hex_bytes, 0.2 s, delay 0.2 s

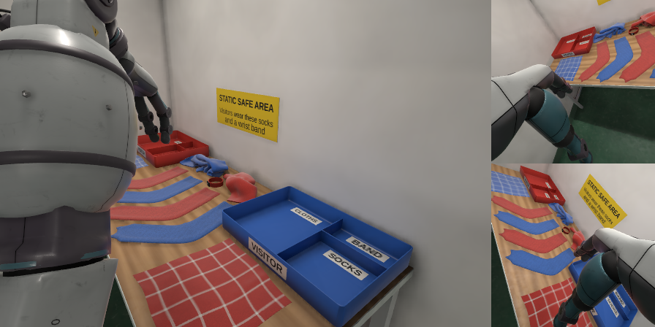R -199 146 473, 0 100 0, 23 0 97, 119, tips 21 -14 152, 30 130 154, 6 130 155. L -721 145 597, 0 100 0, -23 0 -97, 119, tips 21 14 152, 30 -130 154, 6 -130 154. Base. Camera 477, 0 36 93, 100 -1 0

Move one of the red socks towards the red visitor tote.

80080080080080080000080080080080080080080080080080080080080080080000080080080080080080080080080092F9AD760
